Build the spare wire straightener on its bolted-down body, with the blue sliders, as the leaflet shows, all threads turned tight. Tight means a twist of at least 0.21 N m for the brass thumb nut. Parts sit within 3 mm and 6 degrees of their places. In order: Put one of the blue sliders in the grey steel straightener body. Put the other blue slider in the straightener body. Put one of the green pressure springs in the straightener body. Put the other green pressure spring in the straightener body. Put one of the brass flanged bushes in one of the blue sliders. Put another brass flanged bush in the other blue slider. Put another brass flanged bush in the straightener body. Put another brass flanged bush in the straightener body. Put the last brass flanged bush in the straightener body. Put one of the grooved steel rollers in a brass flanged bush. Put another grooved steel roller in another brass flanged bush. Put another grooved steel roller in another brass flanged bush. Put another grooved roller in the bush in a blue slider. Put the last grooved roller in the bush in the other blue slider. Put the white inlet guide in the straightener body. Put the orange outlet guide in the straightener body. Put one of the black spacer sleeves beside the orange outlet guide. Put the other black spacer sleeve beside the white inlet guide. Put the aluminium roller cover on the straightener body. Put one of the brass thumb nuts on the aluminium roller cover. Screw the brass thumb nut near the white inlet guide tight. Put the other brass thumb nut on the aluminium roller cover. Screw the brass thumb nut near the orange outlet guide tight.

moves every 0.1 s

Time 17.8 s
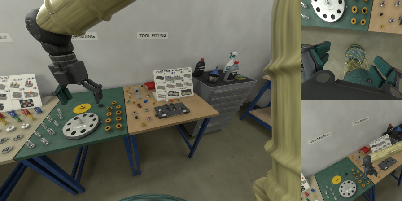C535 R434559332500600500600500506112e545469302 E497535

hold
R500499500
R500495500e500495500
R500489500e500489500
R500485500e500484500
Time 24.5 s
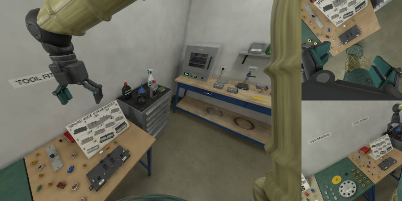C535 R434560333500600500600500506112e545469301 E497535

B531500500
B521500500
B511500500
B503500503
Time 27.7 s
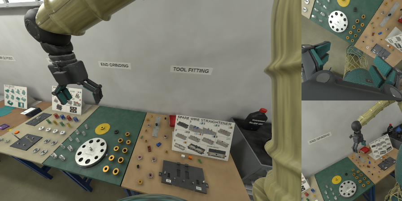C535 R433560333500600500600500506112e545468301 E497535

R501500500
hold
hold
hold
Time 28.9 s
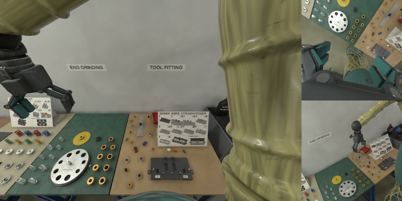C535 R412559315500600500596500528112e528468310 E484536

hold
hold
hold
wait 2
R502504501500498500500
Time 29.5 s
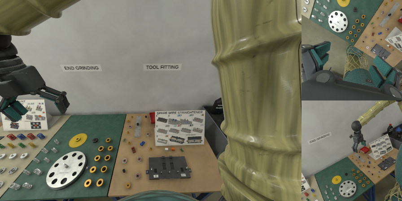C535 R410559314500600500596500529112e526468310 E483536

R505509504500495500460
R509517508500492500460
R513525511500488500460
R518534515500482500460e512515529
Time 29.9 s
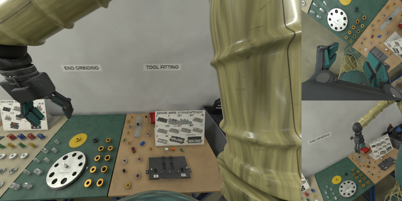C535 R414567317500600500591500541073e529471315 E483536

R522542518500478500469e515521536
R525547521500476500500e516524537
R527549522500476500500e516525537
R527550522500475500500e516527536
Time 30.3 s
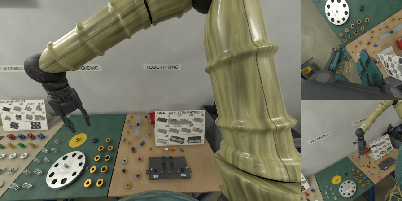C535 R425587325500600500571500570042e535481332 E483536

R527551521500474500500e516529535
R526551521500475500500e516531533
R527551522501475500500e516532532
R527550522501474500500e516533530
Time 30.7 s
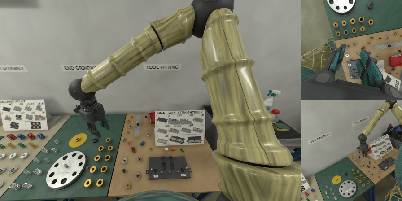C535 R437610335500600500538500592042e543495347 E483536

R527550522500474500500e516533528
R527550522500475500500e516534526
R526550521501475500500e516534524
R527551521501475500500e516535522
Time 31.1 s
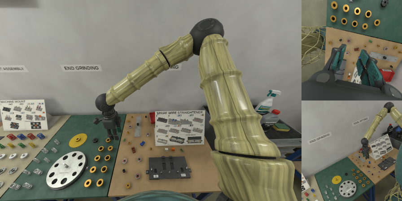C535 R449632345500600500499500600042e550511359 E483536

R527551522501475500500e517535520
R527550522500474500500e517534518
R527550522500474500500e517535517
R526550522501475500500e516535515
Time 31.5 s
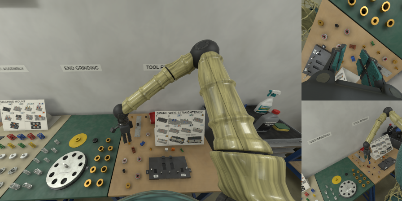C535 R461655355500600499460501592042e558527368 E483536

R526550521501475500500e515534513
R525547520501476500500e513532511
R523544519501478500500e511528509
R519537516501482500500e510524507
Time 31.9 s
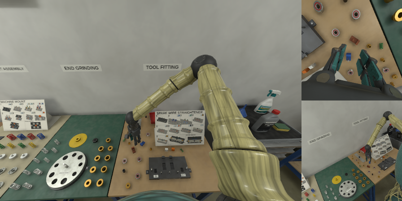C535 R472676364500600499430500571042e564541373 E483536

R515529513501486500500
R511521509500489500500
R507516505500493500500
R504511503501496500500
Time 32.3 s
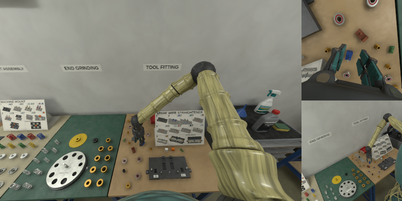C535 R477687368500600499419500558042e566548375 E483536

R501507502
R500504500
R500503499
R500502499
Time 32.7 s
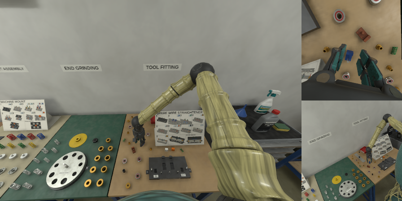C535 R478690368500600500418500557042e565549375 E483536

R499502500
hold
hold
hold
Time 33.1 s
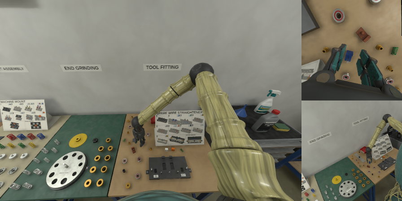C535 R478690368500600500418500557042e565550375 E483536

R500503498500499500500
R500506496499497500500e499506501
R500510497e499509502
R500513499e499511503
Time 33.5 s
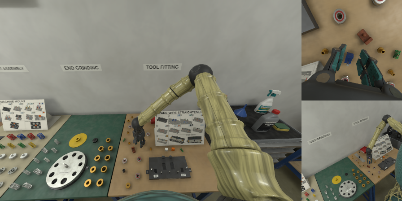C535 R478693367500600499416500555042e565552376 E483536

R500513499
R500513499
R500510500
R500506500
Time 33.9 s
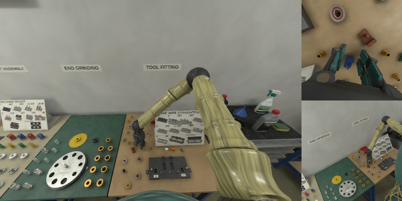C535 R478699367500600499416500555042e563556377 E483536

hold
hold
R499499500500500500471
R499500500
hold
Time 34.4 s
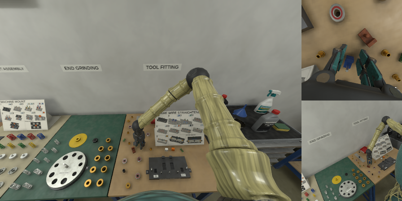C535 R478699367500600499416500555038e562556377 E483536

hold
hold
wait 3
R500495500
R501488499
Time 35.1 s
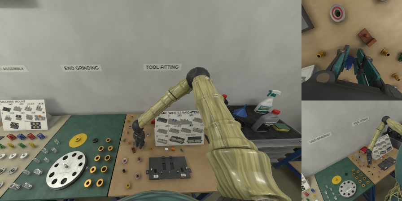C535 R478698367500600499416500555023e563555376 E483536

R502480498501502500500e508486496
R504475497501507500500e512485495
R510481493500516500500e515488495
R516490490500525500500e516493496
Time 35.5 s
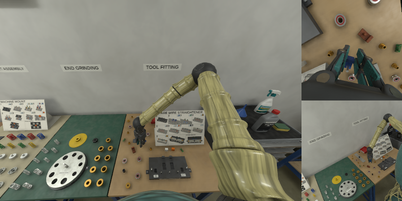C535 R481689365500600500428500569023e568549375 E483536

R520497486499531499500e518498497
R521499485499534499500e519500497
R522500485500535500500e521502496
R522499485500536500500e523502496
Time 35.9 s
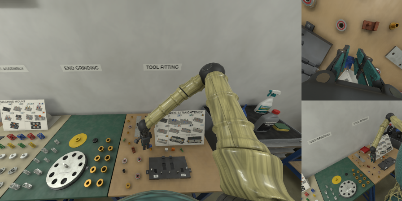C535 R491689359500600500472500596023e577549373 E483536

R522499485500536500500e524504495
R522500484500536499500e525507495
R522500484500535499500e527508495
R522499485500535500500e528510493
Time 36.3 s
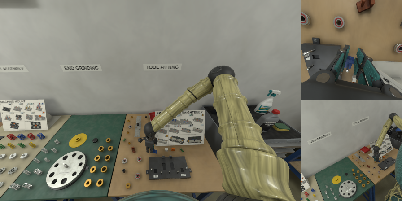C535 R501689352500600500526500597023e589552371 E483536

R523500485500536500500e530511492
R523500484500536500500e530513491
R522500484500536499500e530514491
R522500484499536499500
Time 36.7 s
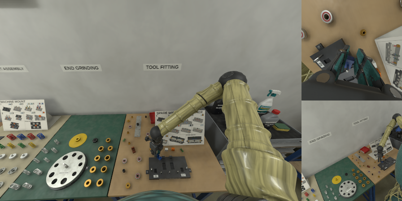C535 R509689346500600500568500574023e602557367 E483536

R522499485499535500500
R521499485500534500500e533515486
R520500486500532499500
R517500488500528500500
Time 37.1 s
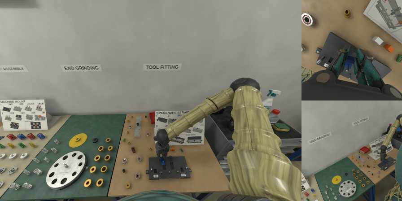C535 R520688339500600500597500525023e616563361 E483536

R513500490500522500500
R509501493500516499500
R505503496500509499500
R502504497499505500500
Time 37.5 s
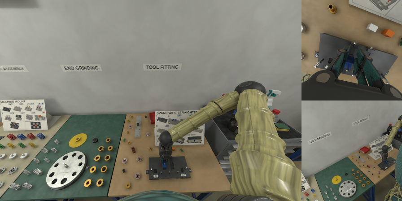C535 R524689336500600500600500504023e622567358 E483536

R501504499
R500503500500500500500
R499502500
R499501500
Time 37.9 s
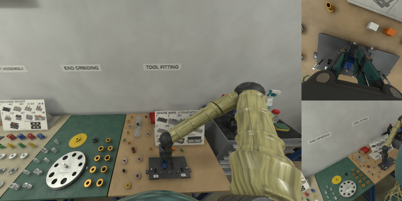C535 R524691336500600500600500503023e622568358 E483536

hold
R500500499
hold
R499500500
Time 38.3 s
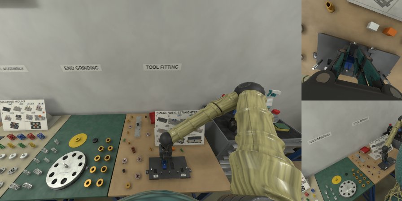C535 R524691336500600500600500503023e622568358 E483536

R499500500
hold
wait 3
R500500499500499500500
R500500498
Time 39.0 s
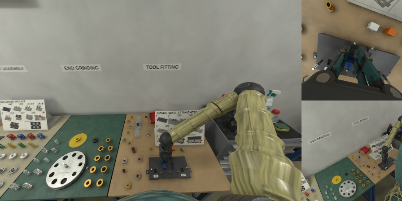C535 R524691336500600500600500504023e622568358 E483536

R500501497501499500500
R500503498
R500505499e501507500
R500505500
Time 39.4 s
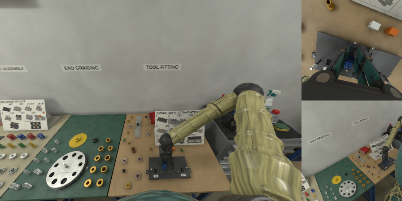C535 R524693335500600501600500505023e622570358 E483536

R500505500
R500505500
R499507500
R499500500500500500500
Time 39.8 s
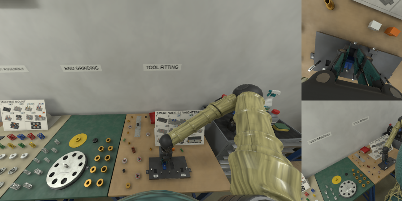C535 R524694336500600502600500505023e622571359 E483536

R499500500499500500500
hold
hold
hold
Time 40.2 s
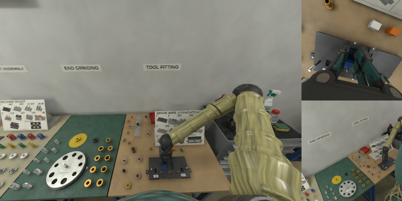C535 R524694336500600501600500504023e622570358 E483536

hold
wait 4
R499499500
R499497500
R499497500499499500500
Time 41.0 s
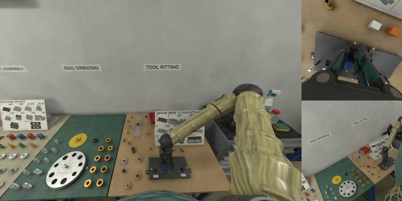C535 R524694335500600500600500505023e622570358 E483536

hold
R499498500
R499501500
R499503500
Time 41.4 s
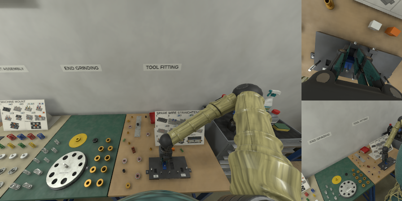C535 R524694336500600500600500505023e622570358 E483536

R499505500
R499507500
R499500500499500500500
hold
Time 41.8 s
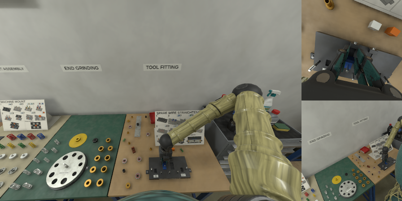C535 R524694336501600501600499505023e621570359 E483536

hold
hold
hold
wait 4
R499499500
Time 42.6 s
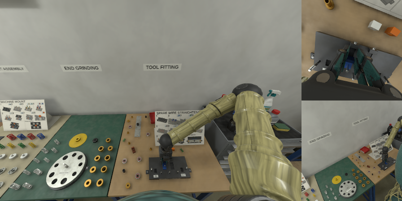C535 R524694336501600500600499505023e621570359 E483536

R499498500
R499497500499500501500
hold
R498498499
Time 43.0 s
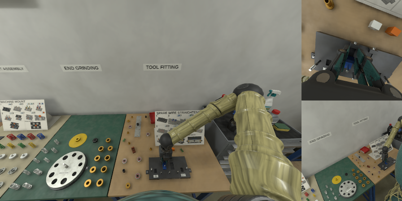C535 R524694336500600499600500504023e622570358 E483536

R498501499501499500500
R498503500
R498505500
R498508500
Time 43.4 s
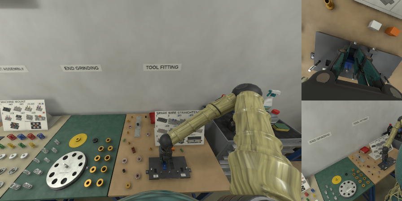C535 R524694336500600501600500505023e621570359 E483536

R499500500
R499499500
hold
hold
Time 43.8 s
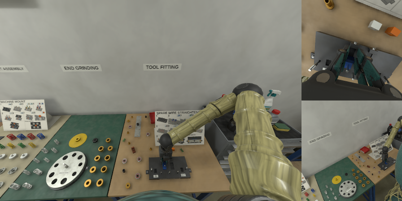C535 R524694336500600500600500505023e621569358 E483536

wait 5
R498499500
R498497500
hold
R497497500
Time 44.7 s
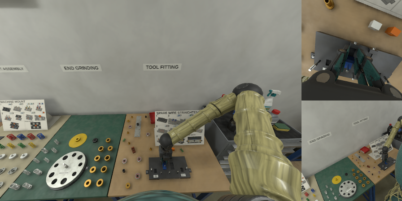C535 R524694335500600499600500505023e621569358 E483536

R497498500
R497500500
R497503500
R497505501
R499500500500500500500
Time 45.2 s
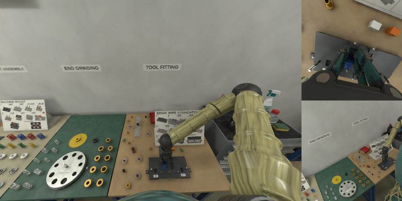C535 R524694336501600501600499504024e621570359 E483536

R498499500
hold
R498500500500499501500
hold
